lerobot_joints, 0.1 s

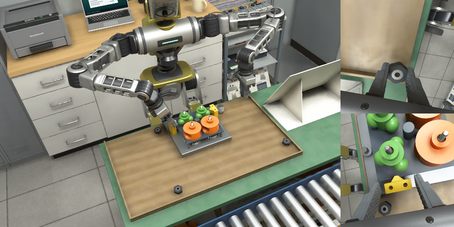R joints 99 45 -100 104 -67 66 -43, 430 -97 111, -5 44 -90, 99 11 0, 58. L joints 103 77 -112 133 -95 81 -32, 312 286 46, 1 0 -100, -100 -5 -1, 29. Torso joints 414. Base. Camera 1457 -288 1065, -74 14 -66, 26 96 -9
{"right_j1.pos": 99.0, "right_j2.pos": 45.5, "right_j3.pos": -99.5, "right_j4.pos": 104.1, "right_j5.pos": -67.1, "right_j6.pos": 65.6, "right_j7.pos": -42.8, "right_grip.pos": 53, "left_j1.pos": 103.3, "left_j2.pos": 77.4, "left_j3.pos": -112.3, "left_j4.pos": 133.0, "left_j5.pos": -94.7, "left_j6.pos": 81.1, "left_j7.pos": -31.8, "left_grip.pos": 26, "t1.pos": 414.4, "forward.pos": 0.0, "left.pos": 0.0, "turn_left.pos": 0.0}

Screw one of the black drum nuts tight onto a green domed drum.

{"right_j1.pos": 102.6, "right_j2.pos": 44.4, "right_j3.pos": -96.7, "right_j4.pos": 102.0, "right_j5.pos": -63.0, "right_j6.pos": 72.8, "right_j7.pos": -46.7, "right_grip.pos": 53, "left_j1.pos": 108.9, "left_j2.pos": 72.2, "left_j3.pos": -109.3, "left_j4.pos": 132.1, "left_j5.pos": -86.6, "left_j6.pos": 84.9, "left_j7.pos": -20.0, "left_grip.pos": 16, "t1.pos": 415.3, "forward.pos": 0.0, "left.pos": 0.0, "turn_left.pos": 0.0}
